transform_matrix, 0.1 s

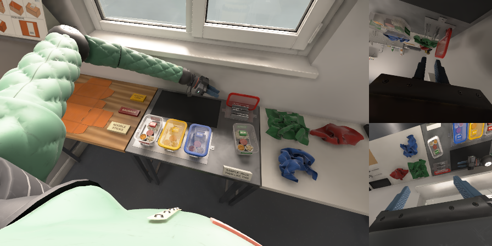R 710 -245 1458, 0 0 -100, 0 100 0, 110. L 820 14 962, 2 -92 -40, 100 3 -1, 22. Head 15 53. Camera 137 18 1573, 57 16 -80, 26 -97 0
right matrix: -1.000 0.000 -0.002 0.710 0.000 1.000 -0.002 -0.245 0.002 -0.002 -1.000 1.458; gripper: 0.110
left matrix: -0.023 1.000 0.018 0.820 0.398 0.026 -0.917 0.014 -0.917 -0.014 -0.399 0.962; gripper: 0.022
head: 0.261 0.924

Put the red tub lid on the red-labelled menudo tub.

right matrix: -1.000 0.000 -0.001 0.711 0.000 1.000 -0.002 -0.246 0.001 -0.002 -1.000 1.458
left matrix: 0.021 1.000 0.006 0.861 0.423 -0.003 -0.906 0.000 -0.906 0.022 -0.423 0.934
